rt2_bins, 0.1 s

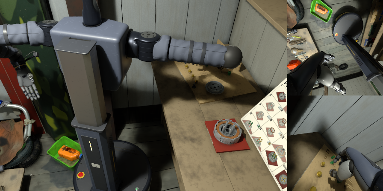R 486 -396 905, 39 3 -92, 79 51 34, 14, tips 15 26 125, 15 67 125, 6 43 74, -10 40 66, -22 39 60. L 11 376 912, -63 -77 -9, -1 -11 99, 96, tips 15 12 123, 21 -106 124, 4 -106 125, -13 -107 122, -28 -104 102. Base. Camera -802 -437 1798, 70 19 -69, 25 -97 -1

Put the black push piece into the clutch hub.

0 128 127 127 131 130 131 219 128 128 128 128 128 128 128 128 128 128 128 128 128 128 128 128 128 128 128 128 128 0 128 128 128 128 128 128 128 128 128 128 128 128 128 128 128 128 128 128
